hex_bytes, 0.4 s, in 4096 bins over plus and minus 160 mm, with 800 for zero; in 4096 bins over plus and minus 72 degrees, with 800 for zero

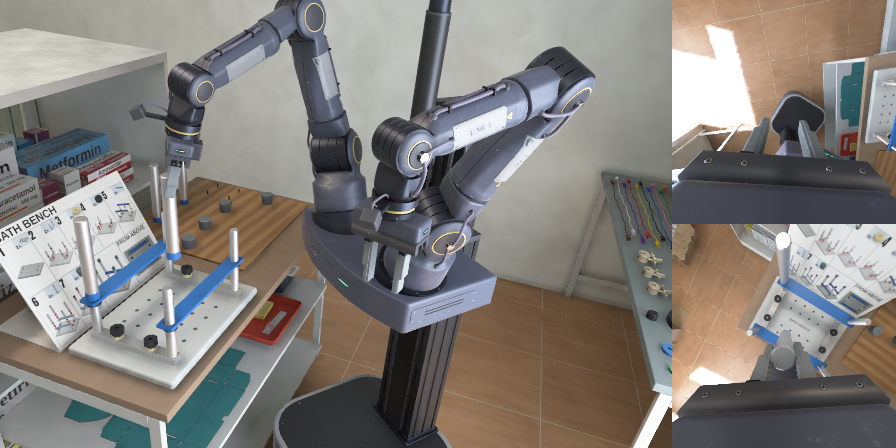R -306 497 1028, -23 97 -6, -27 -1 96, 28. L 115 479 720, 0 100 0, -83 0 55, 42. Base. Camera 1618, 4 47 88, 100 -8 0

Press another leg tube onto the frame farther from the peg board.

8E03F576D81F8007A1FF38027FC8018008008009EC800800800
